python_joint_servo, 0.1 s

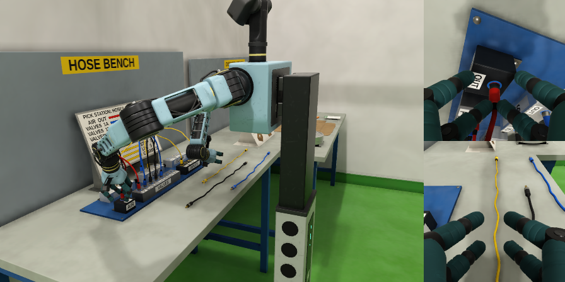R joints 83 3 -144 91 83 -103 -85, 343 -259 83, 1 -92 -40, -100 -1 -1, 20, tips 19 -18 131, 19 18 131, -19 18 131, -19 -18 131. L joints 66 62 -94 90 97 -49 -140, 487 268 78, 14 -37 -92, 94 34 1, 41, tips 19 28 131, 19 -28 131, -19 -9 131, -19 10 131. Torso joints 836. Base. Camera -324 1145 574, 42 -87 -25, -90 -43 -2
right.servo_j([1.444, 0.060, -2.507, 1.593, 1.453, -1.801, -1.484])
right.gripper.move(0.020)
right.move_thumb(0.019, -0.018, 0.131)
right.move_index(0.019, 0.018, 0.131)
right.move_middle(-0.019, 0.018, 0.131)
right.move_ring(-0.019, -0.018, 0.131)
left.servo_j([1.153, 1.090, -1.633, 1.578, 1.690, -0.848, -2.436])
left.gripper.move(0.041)
left.move_thumb(0.019, 0.028, 0.131)
left.move_index(0.019, -0.028, 0.131)
left.move_middle(-0.019, -0.009, 0.131)
left.move_ring(-0.019, 0.010, 0.131)
torso.move(0.836)
base.move(0.000, 0.000, 0.000)

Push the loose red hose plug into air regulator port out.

right.servo_j([1.447, 0.061, -2.506, 1.596, 1.454, -1.802, -1.484])
right.move_ring(-0.019, -0.019, 0.131)
left.servo_j([1.166, 1.089, -1.636, 1.589, 1.669, -0.872, -2.407])
left.move_middle(-0.019, 0.001, 0.129)
left.move_ring(-0.019, -0.002, 0.128)
